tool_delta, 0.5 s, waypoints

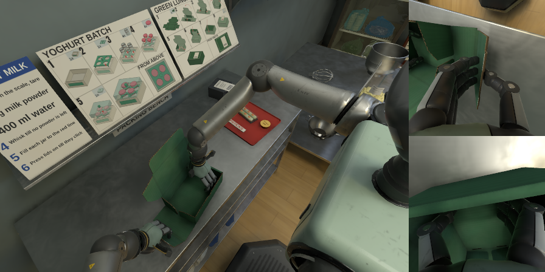R -49 867 490, 1 100 0, 79 -1 -62, 77, tips 0 -47 144, 23 47 146, 0 48 146, -23 47 146. L -183 831 246, 24 89 39, -46 45 -76, 0, tips 0 12 144, 23 -4 146, 0 -4 146, -23 -4 146. Base. Camera 886, -3 76 65, 100 4 0

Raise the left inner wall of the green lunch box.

R501502516501500500498t500501501i500498501m500497501r500498501 L500413478457500500500t500488495i500507497m500506497r500505497 B500500500
